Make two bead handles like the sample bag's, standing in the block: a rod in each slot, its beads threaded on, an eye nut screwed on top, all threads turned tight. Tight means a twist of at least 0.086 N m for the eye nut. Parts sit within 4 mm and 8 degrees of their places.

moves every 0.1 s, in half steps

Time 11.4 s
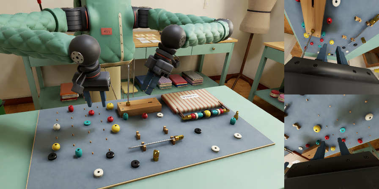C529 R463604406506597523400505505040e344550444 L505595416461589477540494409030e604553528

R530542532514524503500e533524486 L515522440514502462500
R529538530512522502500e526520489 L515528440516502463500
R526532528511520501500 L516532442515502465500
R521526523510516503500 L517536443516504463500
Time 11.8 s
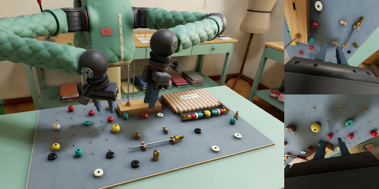C529 R469614412509595531402502522040e347554443 L508602402486599490537495407030e587545513

R514516517508510502500 L518534446514504462500
R508506511 L516534450513502464500
R503500506500502500500 L516536450515502465500
L517532457514504467500
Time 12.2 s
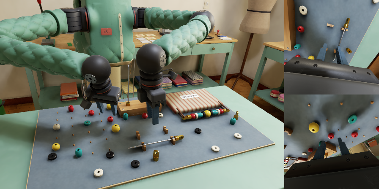C529 R471616414509594534404500527040e348556443 L512610390512599502534497406030e567543501

L514528462513504468500
L513522468512502474500
L509518475509502480500
L507510488505502487500
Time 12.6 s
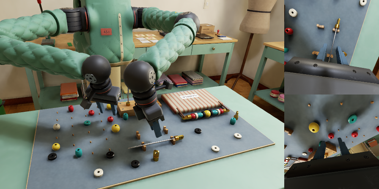C529 R471616414509594534404500527040e349556442 L515615383531595511532500405030e550545493

hold
hold
hold
hold
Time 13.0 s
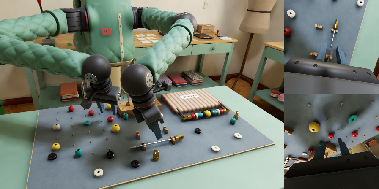C529 R471616414509594534404500527040e349556442 L515615382533594511531500405030e548545492

hold
R501496503
R501494503 L498498504
L500498504
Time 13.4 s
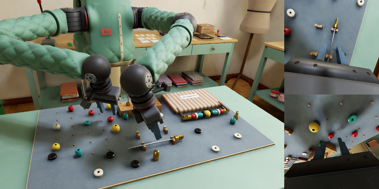C529 R471616414509594534404500527040e348556442 L515616382533594511531500405030e548545492

hold
hold
hold
R503518511 L507518504
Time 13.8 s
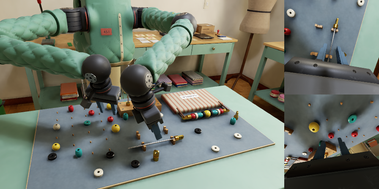C529 R471616414509594534404500527040e349555442 L515616382533594511531500405030e548545492

R506538517 L515536506
R506542517 L517542507
R506534515 L515532506
R502522513 L511522506
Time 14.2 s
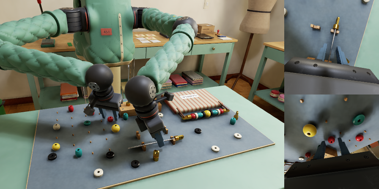C529 R472624417509594534404500527040e349559442 L518624383533594511531500405030e549549493

R501512510500500500480 L506512506498500499470
R502504505 L502506505
R503502504 L503502504
hold
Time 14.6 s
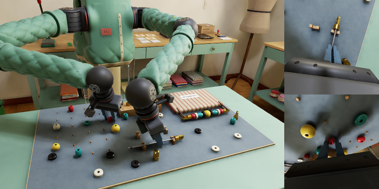C529 R472627418509594534404500527022e349560442 L519626383534594511531499405004e550550493

hold
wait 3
L501482503
L500468504499500502500
L499456506497498510500
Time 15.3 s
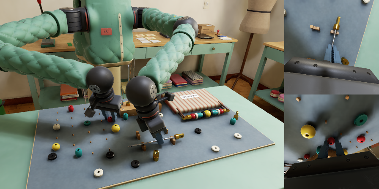C529 R472627418509593534404500527022e349560442 L518624383533594511531500405004e551549493

L499454511493494517500
L497450519491492525500
L494452528490490531500
L491454536490488535500e564506528
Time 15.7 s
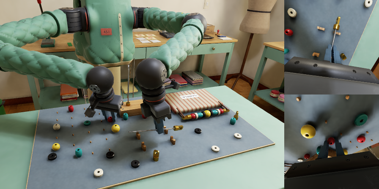C529 R473627418509594534404500527022e349560442 L518615385520598507535499407004e563545498

L492458544489488537500e574510536
L492460548490490535500
L490464552490490538500
L490468552493488537500
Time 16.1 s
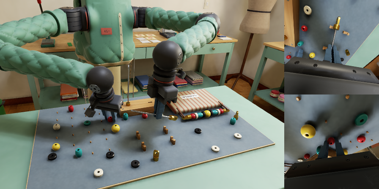C529 R473627418509594534404500527022e349560442 L515606396491600498544502410004e581546509

L492470555493488537500
L492472557493490537500
L491474559492490539500
L491478559495490538500
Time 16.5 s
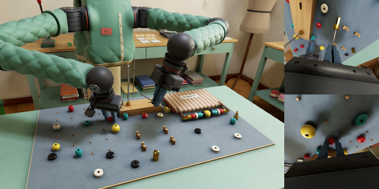C529 R473627418509593534404500527022e349560442 L513600407465593490549510414004e598553521

L492482560495490538500
L492484560497490539500
L493486558497492539500
L492492555497492539500
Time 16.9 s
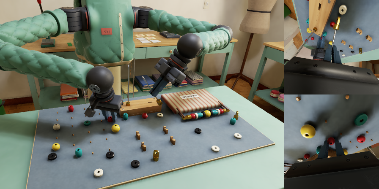C529 R472627418509594534404500527022e349560442 L511597419442580484551521417004e610565535

L492496555497492539500
L493500553498492538500e529572555
L494502549499494536500e524568552
L497504539500496530500
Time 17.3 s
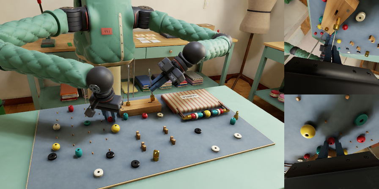C529 R472627418509594534404500527022e349560442 L510598430423561479549533419004e618578549

L498502524498498520500
L499502513499498511500
hold
hold
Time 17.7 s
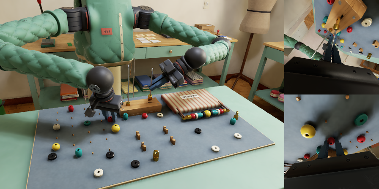C529 R473627418509594534404500527022e349560442 L510599433418553477547537420004e620584553

hold
L501502498500500500507
L503504495
L503506495
L502504496
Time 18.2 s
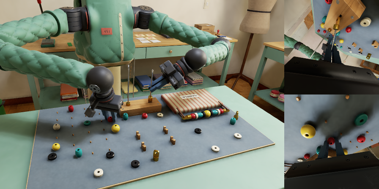C529 R473627418509593534404500527022e349560442 L510600432418553477547537420004e619584553

L503502499498500499500
L502500501494500499500
L503496511482500499500
L502494522470500500500
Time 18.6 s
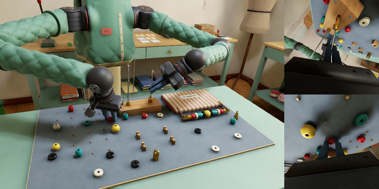C529 R473627418509594534404500527022e349560442 L510600431418552476547535419004e620585554

L502494529463500500500
L501494530463502500500
L501498532462502502500
L504504530466500504500
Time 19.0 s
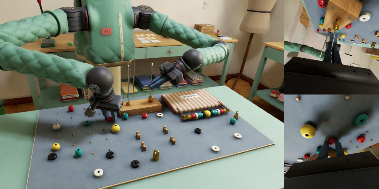C529 R472627418509594534404500527022e349560442 L510600437418545464546513412004e623592564

L504510523474500506500
L503516515485500506500
L501510507494500503500
hold
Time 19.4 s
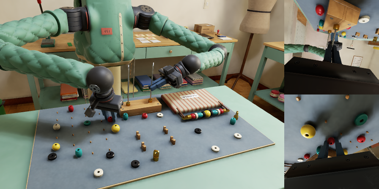C529 R473627418509594534404500527022e349560442 L511603441417535457546500411004e624599570

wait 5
L499496502
hold
hold
L501496503500500500530
hold
hold
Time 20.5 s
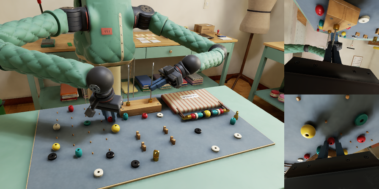C529 R473627418509594534404500527022e349560442 L511603441417535457546500411004e624599570

hold
hold
hold
hold
hold
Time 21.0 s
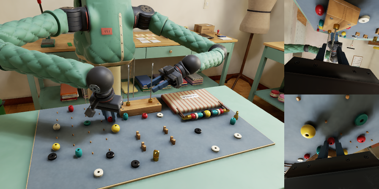C529 R473627418509594534404500527022e349560442 L511603441417535457546500411034e624599570

L501498503
L513502509498502495500
L529504514496504486500
L544504511495506477500
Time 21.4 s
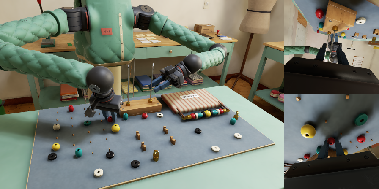C529 R473627418509594534404500527022e349560442 L514604442418538458545497411034e625598572

L550504500493510471508
L549502486493512467500e503462479
L544500474493512467500e497458464
L544498465494514465500
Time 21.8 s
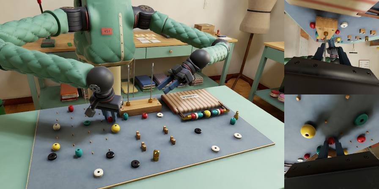C529 R473627418509594534404500527022e349560442 L524604439425554461535483408042e627589570

R498494504 L541500459494516465500
R498482504 L537496454494516465500
R501466503 L536496451496516466500
R503448504500498500500e512480495 L535494449496518466500
